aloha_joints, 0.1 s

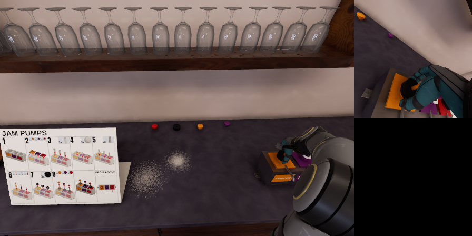R joints 54 9 11 110 18 27 -32, 419 -283 138, -3 0 -100, 90 -43 -2, 49, tips 12 9 104, 18 70 105, 4 71 105. Torso joints 577. Base. Camera 25 155 661, 78 -3 -63, -4 -100 0
[0.939, 0.165, 0.195, 1.921, 0.311, 0.478, -0.556, 0.61, 0.012, 0.009, 0.104, 0.018, 0.070, 0.105, 0.004, 0.071, 0.105, 0.577, 0.000, 0.000, 0.000]

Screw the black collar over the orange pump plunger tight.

[1.259, 0.342, 0.448, 1.720, 0.549, 0.821, -1.335, 0.61, 0.012, 0.009, 0.104, 0.018, 0.070, 0.105, 0.004, 0.071, 0.105, 0.578, 0.000, 0.000, 0.000]
